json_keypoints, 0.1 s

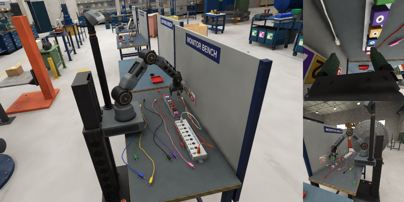R 517 267 106, 4 40 -92, -100 -5 -7, 84. Base. Camera 104 -1137 853, 12 86 -49, 98 -18 -8
{"arm": {"points": [511.6, 219.9, 216.0, 568.5, 270.2, 109.6, 465.2, 264.5, 102.3]}, "base": [0.0, 0.0, 0.000]}

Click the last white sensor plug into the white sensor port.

{"arm": {"points": [525.9, 206.1, 183.3, 581.1, 253.2, 74.5, 477.5, 250.9, 70.4]}}
